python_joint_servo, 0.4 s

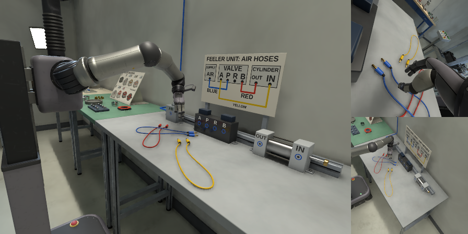R joints 117 31 44 76 107 102 -18, 512 -258 91, 5 -3 -100, -64 -77 -1, 29, tips 13 19 105, 20 60 105, 5 60 105, -8 33 56. Torso joints 755. Base. Camera -87 -915 319, 63 73 -26, 77 -64 5
arm.servo_j([2.041, 0.539, 0.772, 1.331, 1.867, 1.778, -0.312])
arm.gripper.move(0.029)
arm.move_thumb(0.013, 0.019, 0.105)
arm.move_index(0.020, 0.060, 0.105)
arm.move_middle(0.005, 0.060, 0.105)
arm.move_ring(-0.008, 0.033, 0.056)
torso.move(0.755)
base.move(0.000, 0.000, 0.000)

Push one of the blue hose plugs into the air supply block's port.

arm.servo_j([1.892, 0.531, 0.747, 1.142, 1.917, 1.742, -0.234])
arm.gripper.move(0.004)
arm.move_thumb(0.014, 0.032, 0.101)
arm.move_index(0.019, 0.053, 0.104)
arm.move_middle(0.005, 0.052, 0.103)
arm.move_ring(-0.009, 0.033, 0.054)
